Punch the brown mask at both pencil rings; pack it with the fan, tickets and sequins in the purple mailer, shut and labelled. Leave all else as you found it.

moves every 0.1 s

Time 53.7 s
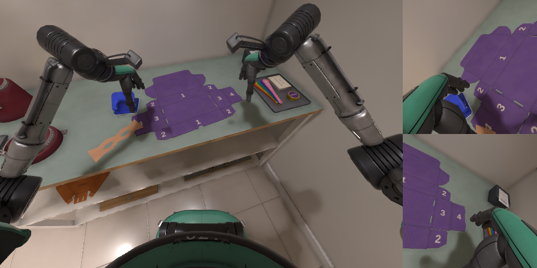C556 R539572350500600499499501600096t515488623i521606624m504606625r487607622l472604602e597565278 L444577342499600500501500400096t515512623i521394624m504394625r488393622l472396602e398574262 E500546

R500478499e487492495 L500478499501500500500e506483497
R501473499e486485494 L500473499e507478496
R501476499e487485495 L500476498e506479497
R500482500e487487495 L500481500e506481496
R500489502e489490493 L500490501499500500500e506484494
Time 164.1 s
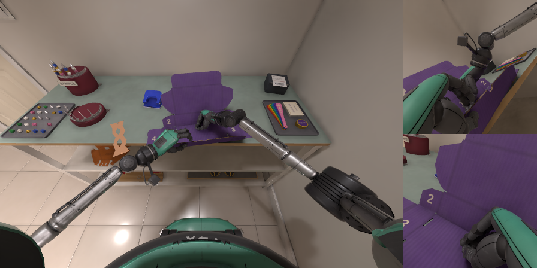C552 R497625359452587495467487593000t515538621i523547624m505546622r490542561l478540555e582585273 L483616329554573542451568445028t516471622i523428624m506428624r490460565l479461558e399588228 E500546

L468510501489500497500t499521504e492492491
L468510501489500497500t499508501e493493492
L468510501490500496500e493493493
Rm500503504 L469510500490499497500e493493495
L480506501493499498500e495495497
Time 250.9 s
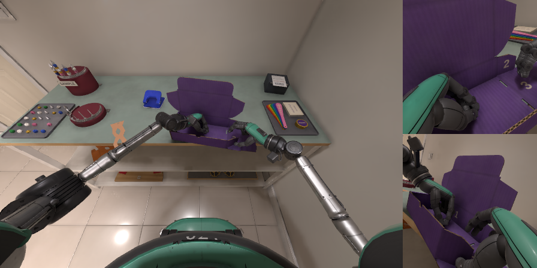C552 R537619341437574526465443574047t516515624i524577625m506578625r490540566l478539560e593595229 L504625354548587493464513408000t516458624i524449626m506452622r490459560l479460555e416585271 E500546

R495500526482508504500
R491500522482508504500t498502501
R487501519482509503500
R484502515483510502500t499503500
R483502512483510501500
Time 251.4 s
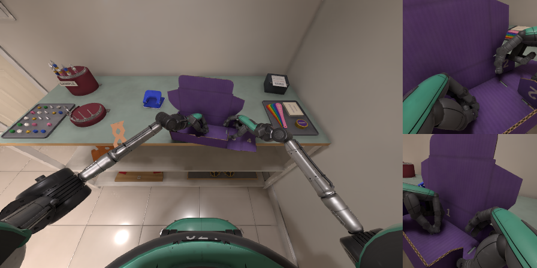C552 R531620351436576510481472594046t514516625i524577625m506576625r490540566l478539560e593594242 L504625354548587493464513408000t516458624i524449626m506452622r490459560l479460555e416585271 E500546

R482502507482510502500
R486503503483510502500t501502500
R508504498488506501500t502501500
R532503496494502501500
R547502495496502502500m499503500
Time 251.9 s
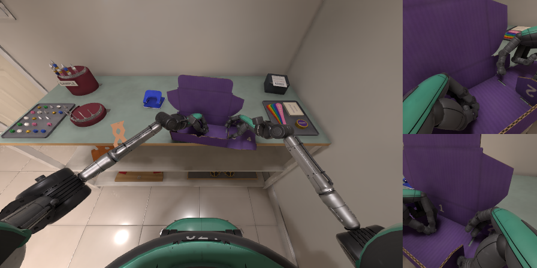C552 R536620350435576503493490599044t515518624i524577625m506577625r490540566l478539560e592594244 L504625354548587493464513408000t516458624i524449626m506452622r490459560l479460555e416585271 E500546

R549500496495506503500t501499500
R548498500491512505500t500498500
R543496506487516506500 Lm499498503
R528497521489514505500m500499500
R508498534493509503500 Lt501497498
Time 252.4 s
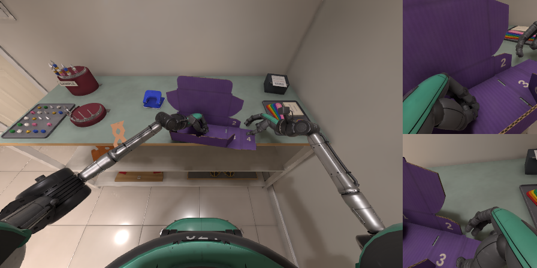C552 R555618354430571506515507599046t515516624i524577625m506578625r490540566l478539560e599591242 L504625354548587493464513408000t516458624i524449626m505451622r490459560l479460555e416585271 E500546

R483500532497504502500 Lm500498503
R468500520
R473501501501500499500
R487501487502499498500
R495503480502497498500 Lm500498504
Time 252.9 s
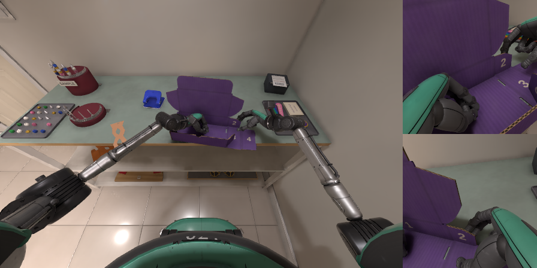C552 R545618357430571506515507599046t515516624i524577625m506578625r490540566l478539560e593593248 L504625354548587493464513408000t516458623i524449625m505452621r490459560l479460555e416585271 E500546

R494503481503496498500
R490504483504496497500
R486504485504495497500
R483504489503495497500
R481504493503495498500i500499501 Li500503499
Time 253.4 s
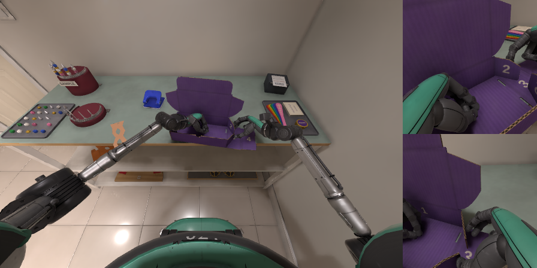C552 R540620349433574506509500600047t515516624i524578625m506578625r490540566l478539560e595593241 L504625354548587493464513408000t516458623i524449625m505452621r490459560l479460555e416585271 E500546

R479504497504495498500i500498501
R478503501504496498500
R475500506502501496500
R473497508500506495500
R473496508500506496500
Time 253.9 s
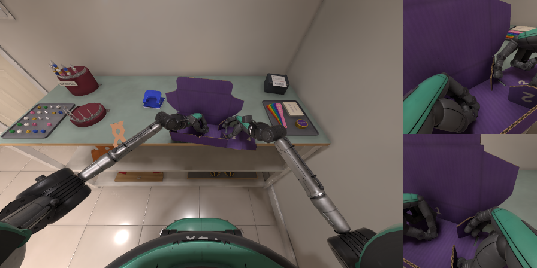C552 R527620350439578509509495600045t514516624i523576626m506577625r490540566l478539560e588597242 L504625354548587493464513408000t516458623i524450625m505452621r490459560l479460555e416585271 E500546

R476498507i501501499
R485500505t502500500m501501500
R493500502t502500500i500501500
R498500495m501502500 Lm500499503
R498500489m501502500
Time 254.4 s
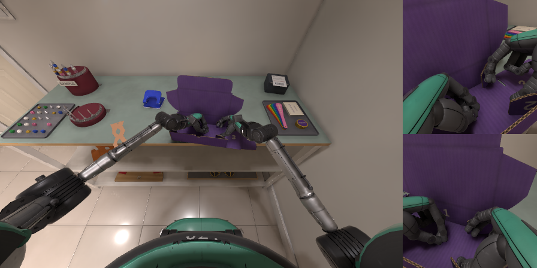C552 R522620349439579510510494599045t515517624i524577626m506577625r490540566l478539560e583599243 L504625354548587493464513408000t516458623i524450625m505452621r490459560l479460555e416585271 E500546

R498501491
R501501497
R512501506t500498500
R522501511
R519501509
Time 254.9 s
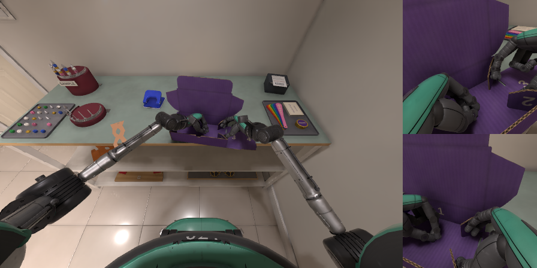C552 R528620350439579510510495599046t516516624i524577626m507578625r490540566l478539560e586598242 L504625354548587493464513408000t516458623i524450625m505452621r490459560l479460555e416585271 E500546

hold
Rt499500500m499499500
Lm501498503
hold
Ri500501499
R499501501
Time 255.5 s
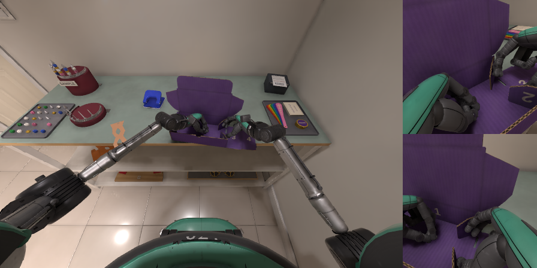C552 R529620350439579510510495599045t515517624i523576625m506577625r490540566l478539560e587597242 L504625354548587493464513408000t516458623i524450625m506452621r490459560l479460555e416585271 E500546

R498501501
Ri500502500
R499501501
Rt501499500
Ri501501501
R512500499t501493500i501507501m500506500
